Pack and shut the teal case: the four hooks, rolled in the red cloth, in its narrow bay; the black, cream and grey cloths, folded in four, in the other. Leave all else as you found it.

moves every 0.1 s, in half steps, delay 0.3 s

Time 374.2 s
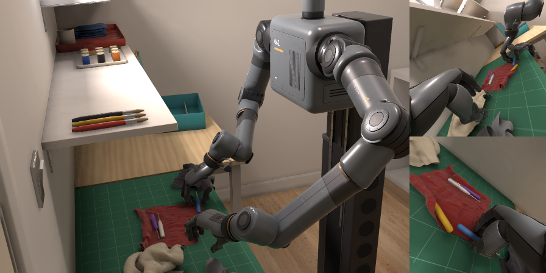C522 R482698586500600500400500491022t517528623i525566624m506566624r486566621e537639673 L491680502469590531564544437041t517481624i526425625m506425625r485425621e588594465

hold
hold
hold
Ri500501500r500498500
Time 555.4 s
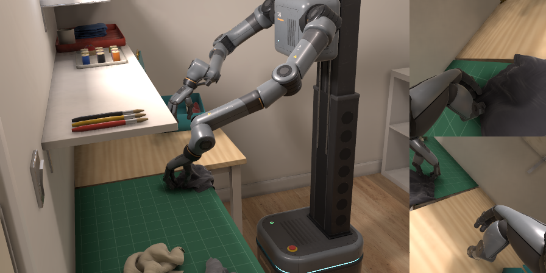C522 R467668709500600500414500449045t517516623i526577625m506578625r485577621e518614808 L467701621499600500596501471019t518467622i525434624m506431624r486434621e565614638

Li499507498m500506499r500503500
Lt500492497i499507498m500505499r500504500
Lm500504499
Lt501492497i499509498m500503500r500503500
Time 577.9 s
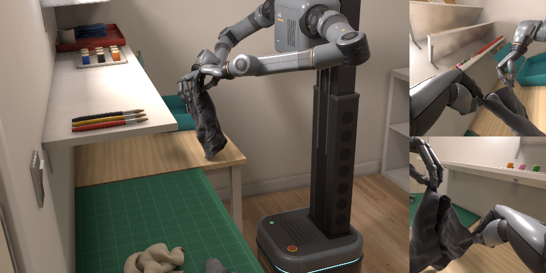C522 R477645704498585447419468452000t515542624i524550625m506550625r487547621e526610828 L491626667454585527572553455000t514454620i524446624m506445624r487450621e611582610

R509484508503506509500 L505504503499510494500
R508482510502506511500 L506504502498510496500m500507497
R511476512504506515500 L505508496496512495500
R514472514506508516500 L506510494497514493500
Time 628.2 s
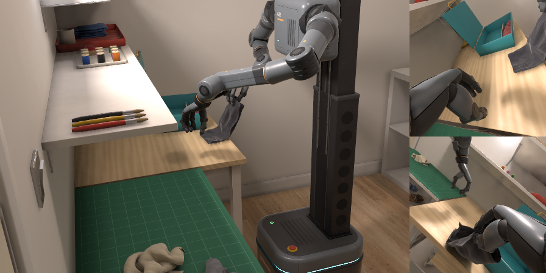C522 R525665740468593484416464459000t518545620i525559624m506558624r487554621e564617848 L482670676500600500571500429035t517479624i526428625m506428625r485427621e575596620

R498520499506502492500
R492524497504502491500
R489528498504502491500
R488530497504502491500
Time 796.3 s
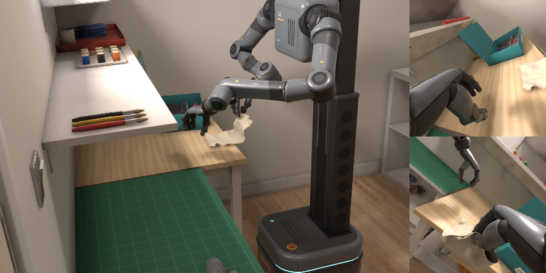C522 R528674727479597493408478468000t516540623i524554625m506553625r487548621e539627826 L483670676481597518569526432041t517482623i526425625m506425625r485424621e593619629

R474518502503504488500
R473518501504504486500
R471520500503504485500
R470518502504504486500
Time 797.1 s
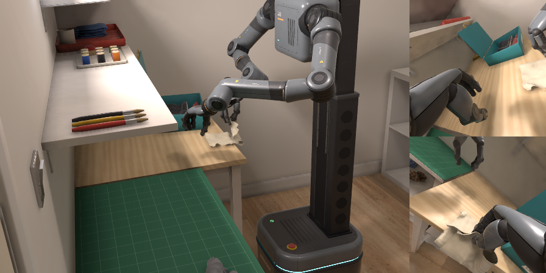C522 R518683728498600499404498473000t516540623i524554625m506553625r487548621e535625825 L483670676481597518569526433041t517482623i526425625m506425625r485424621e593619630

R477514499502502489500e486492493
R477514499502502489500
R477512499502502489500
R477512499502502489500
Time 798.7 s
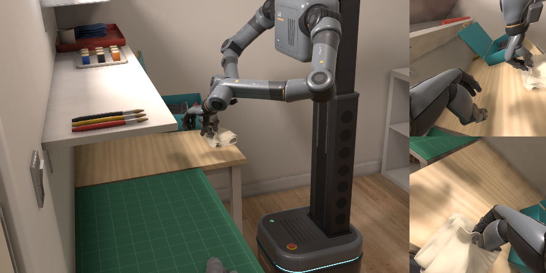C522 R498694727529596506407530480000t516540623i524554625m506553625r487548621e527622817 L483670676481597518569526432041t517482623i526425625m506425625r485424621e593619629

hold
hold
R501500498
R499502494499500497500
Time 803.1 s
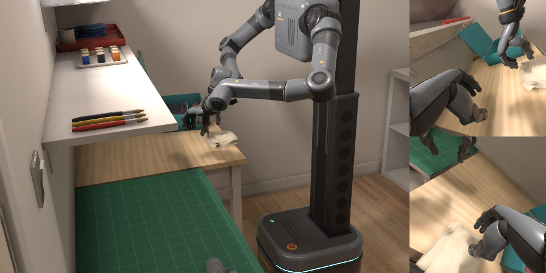C522 R497683724521598504405521477037t516520623i526574624m506574625r485574621e525619817 L483670676481597518569526432041t517482623i526425625m506425625r485424621e593619630

R520498506493494529500
R522500507492496530500t500497500i500502500m500502500r500502500
R520498506492496530500
R520498506492494530500t500498500i500502500m500502500r500502500
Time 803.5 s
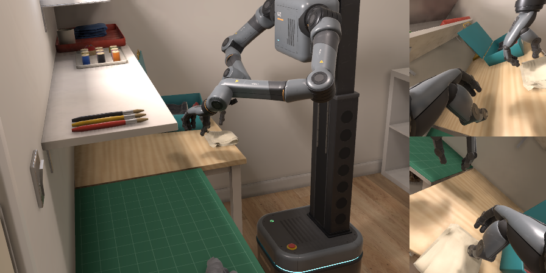C522 R501682724500600499404499473042t517518623i526576624m506576625r485576621e528620822 L483670676481597518569526432041t517482623i526425625m506425625r485424621e593619629

R520500506493494529500r500502500
R521502504492494526500t500498500i500502500m500502500r500503500
R521502504493496524500m500502500r500502500
R520500506493496524500t500498500i500502500m500502500r500502500e511506505
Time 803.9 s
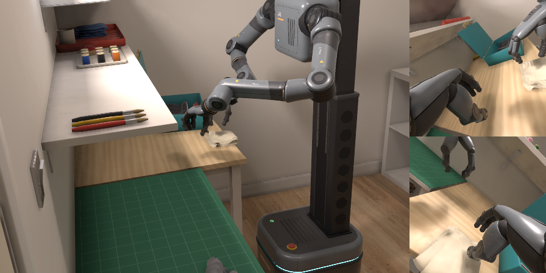C522 R505682726477597492408475470046t517515623i526578624m506578625r485578621e534623826 L483670676481597518569526432041t517482623i526425625m506425625r485424621e593619630

R520500506493496522500e508504506
R522504507491496521500t500498500i500502500m500502500r500502500e511506505
R523504508491498521500
R525504509491498521500t500498500i500502500m500502500r500502500
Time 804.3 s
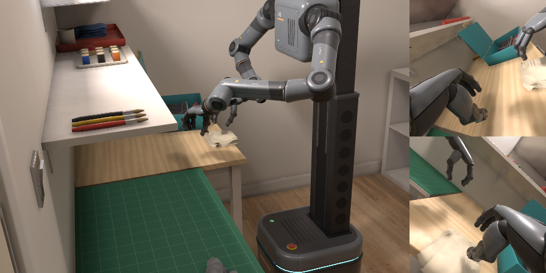C522 R509682727459590486415457469050t517514623i527580624m506580625r484580621e537625827 L483670676481597518569526432041t517482623i526425625m506425625r485424621e593619630

R528506509493496522500
R529506507493496522500t500498500i500502500m500502500r500502500
R530508508491498521500r500501500
R529508510491498521500t500498500i500502500m500502500r500502500
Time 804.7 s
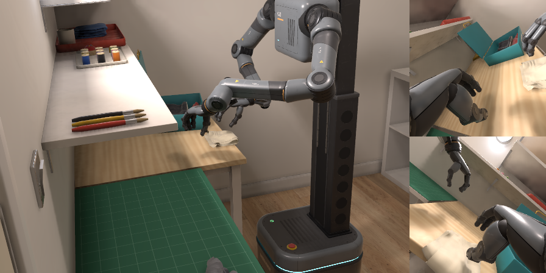C522 R513682728446582479424442471054t517512623i527582624m506582625r484582621e541627828 L483670676481597518569526432041t517482623i526425625m506425625r485424621e593619629

R529508510491496521500r500501500
R528508509492496519500t500498500i500502500m500502500r500502500
R526508508493498517500m500501500r500501500
R524508507494498516500t500498500i500502500m500502500r500502500
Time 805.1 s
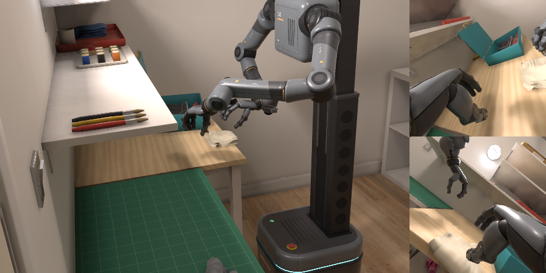C522 R520684730434570473435429474057t516510623i527584624m506584625r484584621e544630828 L483670676481597518569526432041t517482623i526425625m506425625r485424621e593619629

R522506507494498516500m500501500e506510487
R519506508496498514500t500498500i500502500m500502500r500502500
R516506506496498509500m500501500r500501500
R514506504498500506500
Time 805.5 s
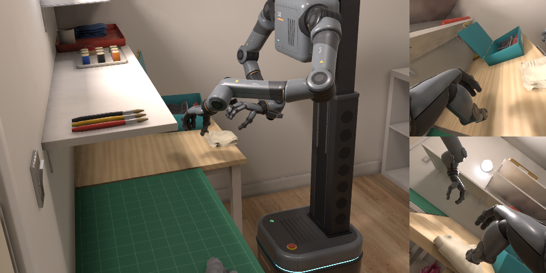C522 R525685732426559468445420477061t516508623i527586624m506586625r484586621e547633826 L483670676481597518569526432041t517482623i526425625m506425625r485424621e593619629

R508502503499500504500
hold
hold
R500508500
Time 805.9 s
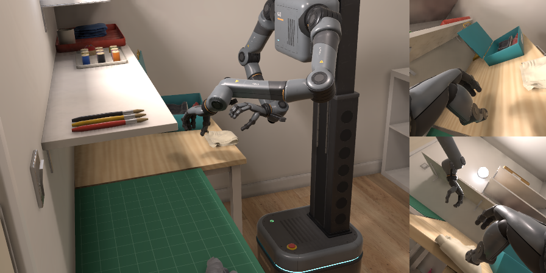C522 R528686733422553466451415478064t516507623i527587624m506587625r484587621e549634824 L483670676481597518569526432041t517482623i526425625m506425625r485424621e593619630

R500518500500502500500
R500524500
R500528500500502500500
R502532501500502500500
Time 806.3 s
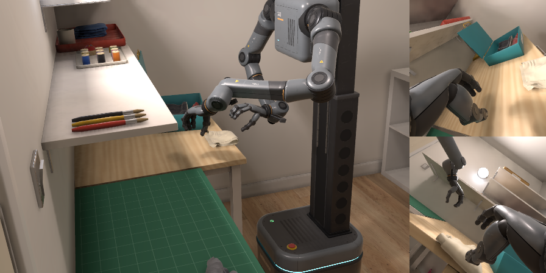C522 R528687733422553466452415478064t516507623i527587624m506587625r484587621e549635824 L483670676481597518569526432041t517482623i526425625m506425625r485424621e593619630

R502534501500502500500
R500532500500502500500
R500528500
R500522500500502500500
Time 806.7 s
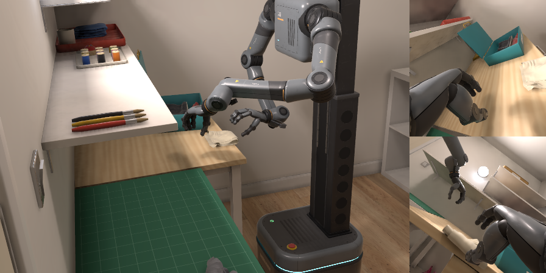C522 R528694733422553467451415479064t516507623i527587624m506587625r484587621e552637821 L483670676481597518569526432041t517482623i526425625m506425625r485424621e593619630

R500516500
R497510498
R491506496
R484502494
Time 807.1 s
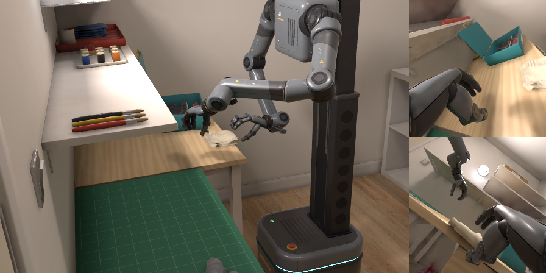C522 R528700733421552468451415480064t516507623i527587624m506587625r484587621e554640818 L483670676481597518569526432041t517482623i526425625m506425625r485424621e593619630

R477502494
R472504491
R471502490e483496489
R472500491e482496491
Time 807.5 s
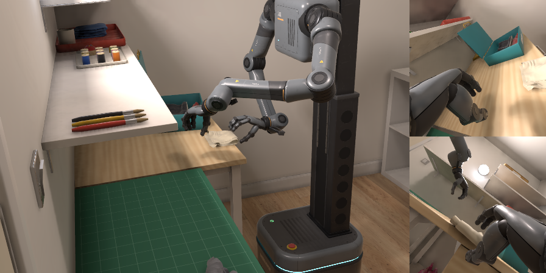C522 R526701732421553469451415480064t516507623i527587624m506587625r484587621e554640816 L483670676481597518569526432041t517482623i526425625m506425625r485424621e593619630

R477502492
R481502492
R489500495
R496500499
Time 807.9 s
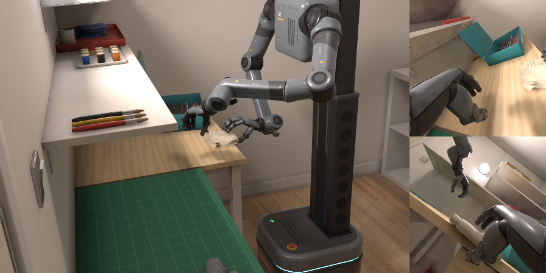C522 R519702730421553469451415480064t516507623i527587624m506587625r484587621e551640814 L483671676481597518569526433041t517482623i526425625m506425625r485424621e593619630

hold
R500500500t500503500i500497500m500497500r500497500
Rt501505500m500499500
R502498501t500503500i500497500m500498500r500498500
Rt500502500r500497500
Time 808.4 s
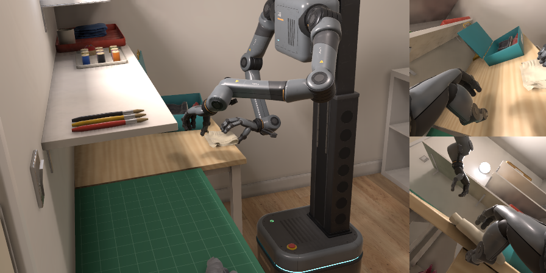C522 R517702729421553469451415480064t516507623i527587624m506587625r484587621e550639814 L483670676481597518569526432041t517482623i526425625m506425625r485424621e593619630

R504498501t500508500i500495500m500497500r501494500
R504498501t500502500i500497500m500498500r500498500
R503496502t500504500i499495500m500495500r500495500
R503496502t500503500i500495500m500495500r500496500
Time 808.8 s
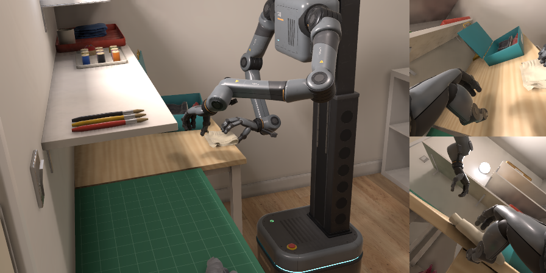C522 R517702729421553469451415480057t517511623i527584624m506585625r484583621e550639814 L483670676481597518569526432041t517482623i526425625m506425625r485424621e593619630

R503498502m500495500r500495500
R503498502t500504500i500496500m500495500r500495500
R504498501t500503500i500496500m500495500r500495500
R504500501t500503500i500496500m500495500r500495500
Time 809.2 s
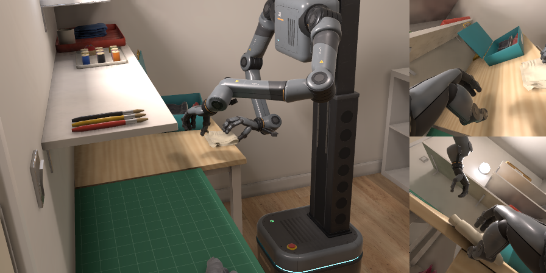C522 R518701730421553469451415480046t517516623i526577624m506579625r485577621e551639814 L483670676481597518569526432041t517482623i526425625m506425625r485424621e593619630

R503502502t500503500i500496500m500495500r500495500
R503502502t500504500i500496500m500495500r500496500
R504500501t500504500i500496500m500495500r500495500
R506502502t500504500i500496500m500495500
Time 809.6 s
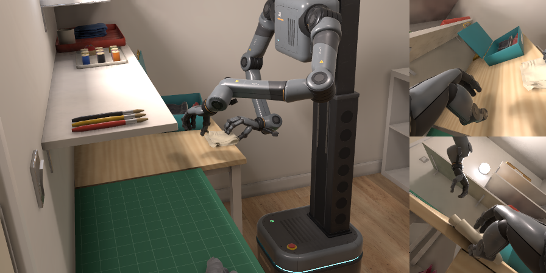C522 R519701730421553469451415480037t517519623i526573624m506573625r485571621e551639815 L483670676481597518569526432041t517482623i526425625m506425625r485424621e593619630

Rt500504500i500496500m500495500r500495500
R503502502t500504500i500496500m500495500
R503502502t500504500i500496500m500495500r500495500
R504502501t500504500i500496500m500496500
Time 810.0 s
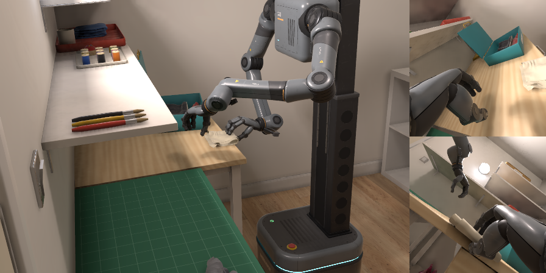C522 R520701730421553469451415480027t517524623i525568624m506567625r486566621e551640815 L483670676481597518569526432041t517482623i526425625m506425625r485424621e593619630

R504502501t500506500i500496500m500495500r500495500
Ri500496500m500496500
R502502501t500504500i500496500
Rt500504500i500496500m500496500r500496500
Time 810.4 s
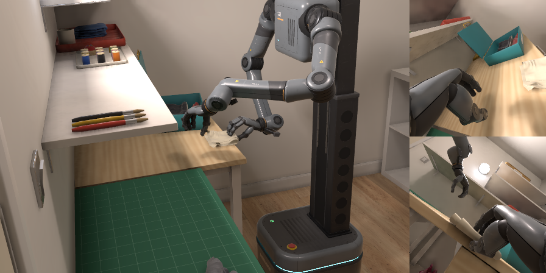C522 R521702731421553469451415480017t517528624i525563624m506561625r486561621e552640815 L483670676481597518569526432041t517482623i526425625m506425625r485424621e593619630

R502500501t500504500i500496500m500495500r500495500
Rt500505500i500495500m500494500r500495500
Rt500505500i500495500m500494500r500495500
Rt500505500i500495500m500494499r500495500
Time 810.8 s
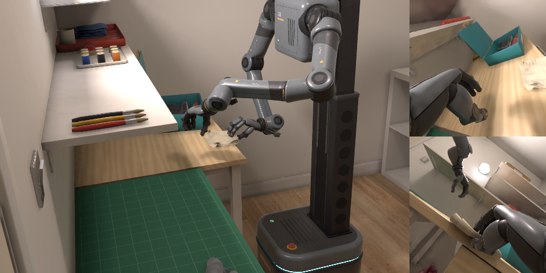C522 R521702731421553469451415480007t517534624i525558625m506557625r487556621e552640815 L483670676481597518569526432041t517482623i526425625m506425625r485424621e593619630

Rt500506500i499494500m500494499r500495500
Rt500503499i499493499m500496498
R500502500t501509498i500494498m500495498
Rt502520494i499489496m500491496
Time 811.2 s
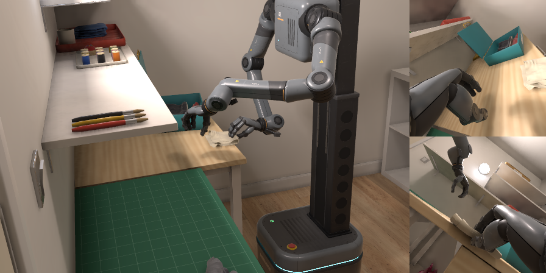C522 R521702731421553468451415480002t517536625i524555626m506553626r487550621e552640815 L483670676481597518569526432041t517482623i526425625m506425625r485424621e593619630

Rt503530489i499485494m500489495
Rt504534486i499483493m500487494
Ri499482492
hold
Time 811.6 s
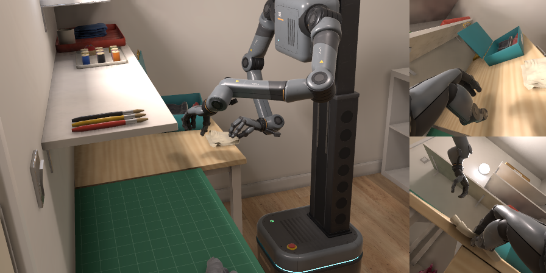C522 R521702731421552468451415480000t516535625i524552625m506552627r487548621e552640815 L483670676481597518569526432041t517482623i526425625m506425625r485424621e593619630

hold
hold
hold
hold
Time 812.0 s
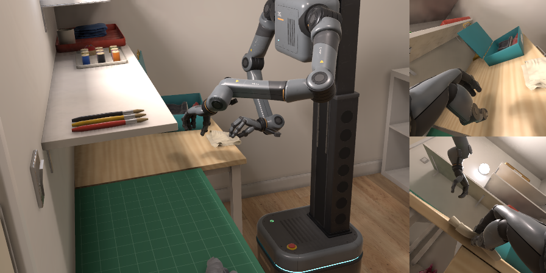C522 R522702731421552468451415480000t516537625i524552625m506553627r487548621e552640815 L483670676481597518569526432041t517482623i526425625m506425625r485424621e593619630

hold
R496496499501500496500
R496488499503500492500
R494480498504500491500
R494474498504500491500
R493470500504500491500
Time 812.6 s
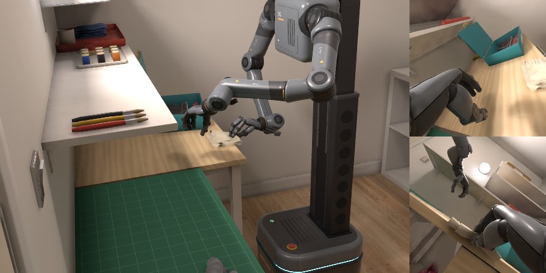C522 R522701731422554469450416480000t516537625i524552625m506553627r487548621e552640815 L483670676481597518569526432041t517482623i526425625m506425625r485424621e593619630

R493466500503502488500
R494464498504500486500
R493464500506500487500e480478523
R491464499505500489500
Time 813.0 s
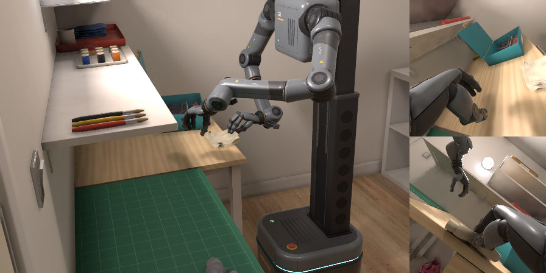C522 R520695731426561471443421477000t516537625i524552625m506553627r487548621e549636820 L483670676481597518569526432041t517482623i526425625m506425625r485424621e593619630

R489464498503500488500
R490464501504502486500
R489464502506502487500
R486462503505502489500
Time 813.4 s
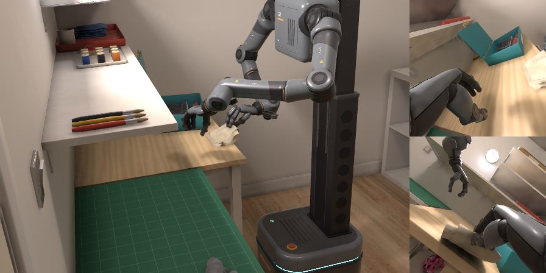C522 R519687730433569473436428474000t516537625i524552625m506553627r487548621e546632826 L483670676481597518569526433041t517482623i526425625m506425625r485424621e593619629

R485460504503504488500
R482458505504504486500
R481456507506504484500e483474518
R480454508504504486500e482472517
